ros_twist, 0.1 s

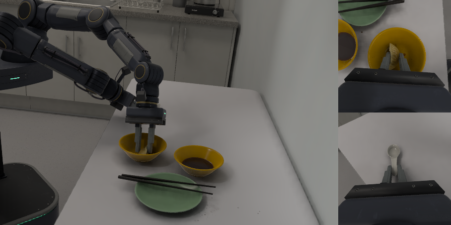R 495 391 776, -3 82 -58, 100 5 1, 15. L 765 211 777, 37 -30 -88, -80 -58 -14, 24. Camera 1522 -414 1308, -67 63 -38, 65 75 9

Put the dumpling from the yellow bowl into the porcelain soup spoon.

right_twist: {linear: {x: 0.000, y: 0.000, z: 0.000}, angular: {x: 0.00, y: 0.00, z: 0.00}}
right_gripper: {position: 0.012}
left_twist: {linear: {x: -0.004, y: 0.005, z: 0.024}, angular: {x: 0.00, y: 0.00, z: 0.00}}
left_gripper: {position: 0.024}
